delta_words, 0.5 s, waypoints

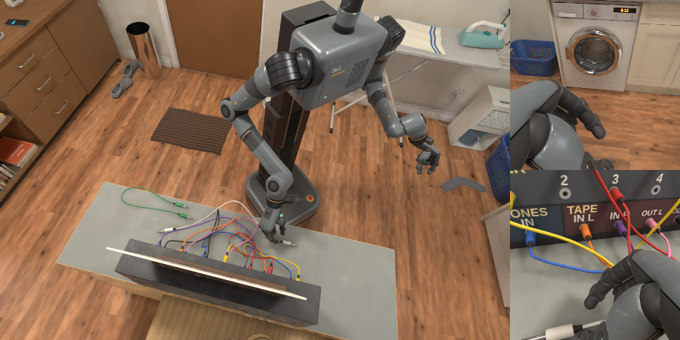R 140 1031 338, 42 86 -27, -71 13 -69, 12, tips 17 27 123, 25 66 125, 6 44 75, -13 40 66. L 728 910 579, -1 83 -56, -97 -14 -19, 12, tips 17 -27 123, 25 -66 125, 6 -44 75, -13 -40 67. Base. Camera 1076, 4 85 52, 100 -5 0

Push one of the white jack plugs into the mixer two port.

R right 5 down 3 near 2 ccw 7 close 1t500500500i500500500m500500500r500501499 L up 1t500501500i500500500m500500499r500500500 B500500500
